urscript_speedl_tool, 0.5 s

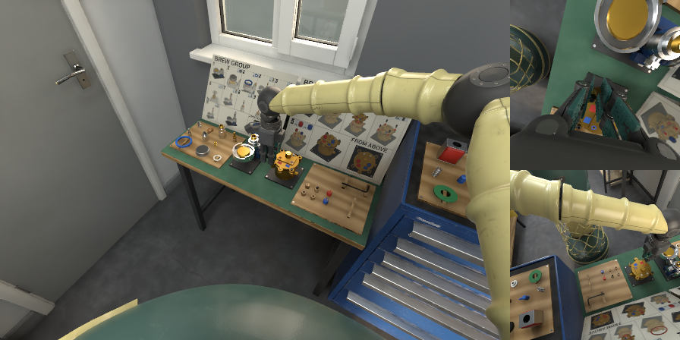R 50 631 638, 0 100 -1, 40 1 92, 15. Camera 1473, 0 74 67, 100 0 0

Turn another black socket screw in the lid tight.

speedl(in_tool([-0.019, -0.036, -0.001, -0.01, -0.01, -2.02]), a=5)
rq_move(221)
